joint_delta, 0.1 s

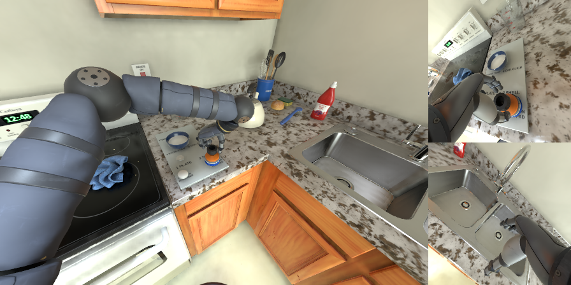R joints 99 121 -59 125 -99 98 -138, 253 -561 192, 0 0 -100, 71 -71 0, 96, tips 15 -12 123, 21 106 124, 4 106 125, -13 107 122, -28 104 102. L joints 114 4 -114 81 91 -99 135, 563 44 74, 0 0 -100, -43 -90 0, 53, tips 15 -12 125, 24 -81 126, 7 -81 125, -10 -40 66, -21 -39 60. Torso joints 645. Base. Head 4 39. Camera 136 6 447, 78 5 -63, 7 -100 0

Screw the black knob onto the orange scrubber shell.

R500500499501500499501500 L456442509343591389661500t500501500i500500500r500500499l501500499 B500500500 E499500
